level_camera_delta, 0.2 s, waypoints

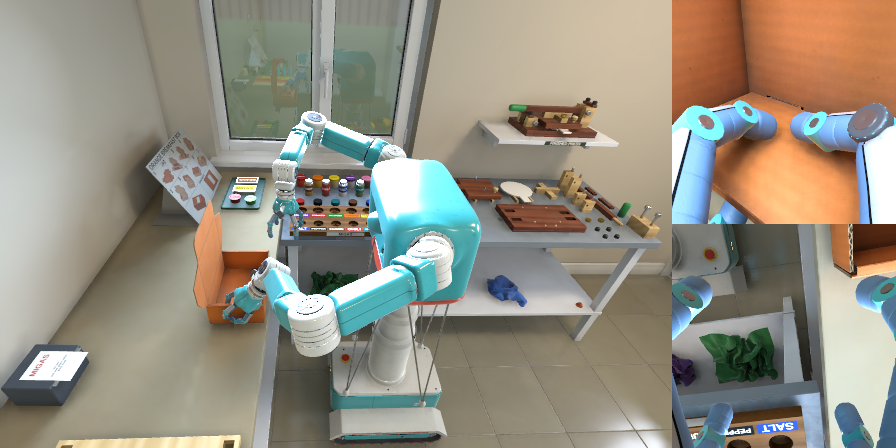R -136 728 983, -1 100 -8, -64 5 76, 104, tips 0 -59 123, 59 0 123, 0 58 123, -59 0 123. L -270 840 697, -63 78 -5, 50 45 74, 12, tips 0 15 119, 15 0 119, 0 -11 119, -11 0 119. Base. Camera 877, 3 58 81, 100 -5 0

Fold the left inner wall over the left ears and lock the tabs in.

R504499505499496500501t500500499i501500500m500500500r500500500 L474500491499496502488t500494497i487500493m500510494r510500494 B500500500
